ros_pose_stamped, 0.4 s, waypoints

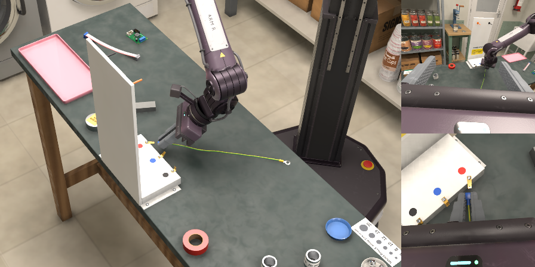R 479 -458 35, 10 -65 -75, -99 -13 -2, 9. L 490 110 432, 33 -93 -16, -94 -34 4, 110. Camera 1581 -221 1242, -69 -9 -72, -15 99 2
right_pose: {position: {x: 0.4791, y: -0.4580, z: 0.0354}, orientation: {x: 0.702, y: -0.620, z: 0.272, w: 0.223}}
right_gripper: {position: 0.0087}
left_pose: {position: {x: 0.4901, y: 0.1097, z: 0.4319}, orientation: {x: 0.630, y: -0.429, z: 0.521, w: 0.384}}
left_gripper: {position: 0.1100}

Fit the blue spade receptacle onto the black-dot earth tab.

right_pose: {position: {x: 0.4808, y: -0.4556, z: 0.0434}, orientation: {x: 0.629, y: -0.691, z: 0.309, w: 0.177}}
right_gripper: {position: 0.0001}
left_pose: {position: {x: 0.4888, y: 0.1098, z: 0.4326}, orientation: {x: 0.630, y: -0.429, z: 0.522, w: 0.384}}
